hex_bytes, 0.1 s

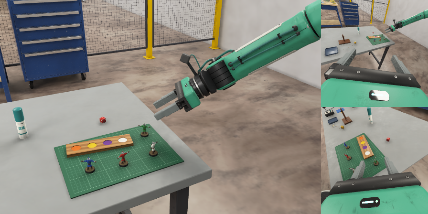R -1 399 755, -84 54 -3, -4 -1 100, 60. L -239 201 53, 9 29 95, 99 3 -10, 110. Camera 1309, 1 46 89, 100 -1 0

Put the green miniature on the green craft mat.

8477FA7917FA8027FC356803806805800800800000
